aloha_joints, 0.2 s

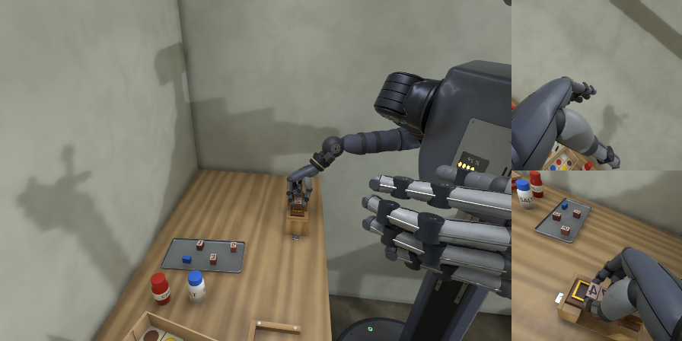R joints -60 0 51 129 59 -44 9, 163 -453 109, 27 25 -93, 69 -72 1, 12, tips 16 26 124, 15 62 126, 7 45 62, -10 43 56, -22 42 51. L joints 47 13 -7 116 63 -69 66, 534 37 589, -2 -99 -14, -98 5 -21, 96, tips 15 12 123, 21 -106 124, 4 -106 125, -13 -107 122, -28 -104 102. Torso joints 808. Base. Camera 786 127 737, -52 -68 -51, -79 61 -1
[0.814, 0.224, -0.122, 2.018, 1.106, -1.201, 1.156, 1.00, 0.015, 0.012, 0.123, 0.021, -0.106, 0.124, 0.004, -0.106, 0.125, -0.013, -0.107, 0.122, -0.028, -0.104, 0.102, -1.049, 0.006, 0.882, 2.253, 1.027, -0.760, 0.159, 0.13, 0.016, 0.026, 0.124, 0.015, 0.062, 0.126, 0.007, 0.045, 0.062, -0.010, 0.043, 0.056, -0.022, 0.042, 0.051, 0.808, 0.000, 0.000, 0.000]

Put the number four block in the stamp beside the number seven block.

[0.814, 0.224, -0.122, 2.018, 1.106, -1.201, 1.156, 1.00, 0.015, 0.012, 0.123, 0.021, -0.106, 0.124, 0.004, -0.106, 0.125, -0.013, -0.107, 0.122, -0.028, -0.104, 0.102, -1.051, 0.005, 0.885, 2.260, 1.026, -0.763, 0.164, 0.16, 0.016, 0.023, 0.124, 0.015, 0.065, 0.126, 0.007, 0.045, 0.062, -0.010, 0.044, 0.056, -0.022, 0.042, 0.051, 0.808, 0.000, 0.000, 0.000]
